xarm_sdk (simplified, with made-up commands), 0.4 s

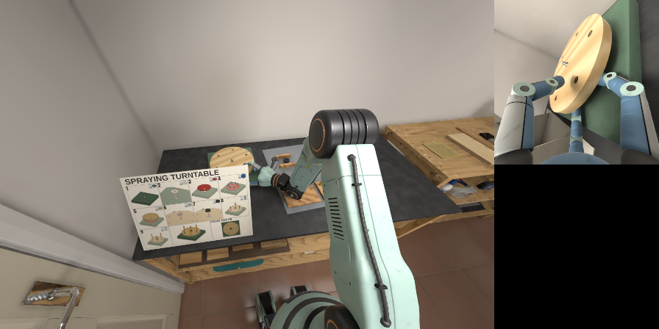R 561 124 76, 68 69 -26, -17 -19 -97, 54, tips 0 -30 147, 33 19 147, -32 18 147. Base. Camera 51 199 692, 66 -10 -74, -14 -99 0
arm.set_servo_cartesian([561.1, 124.5, 75.9, -105.0, -0.6, -44.6])
arm.set_gripper_position(321)
arm.move_thumb(0.0, -30.0, 146.6)
arm.move_index(32.7, 18.5, 147.1)
arm.move_middle(-32.2, 17.9, 147.0)
base.move(0.0, 0.0, 0.0)

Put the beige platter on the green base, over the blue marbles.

arm.set_servo_cartesian([552.6, 114.6, 70.7, -111.4, -0.2, -45.0])
arm.set_gripper_position(301)
arm.move_thumb(0.0, -29.4, 146.5)
arm.move_index(30.9, 14.7, 146.7)
arm.move_middle(-30.5, 15.5, 147.5)
base.move(-0.1, -0.1, 0.0)
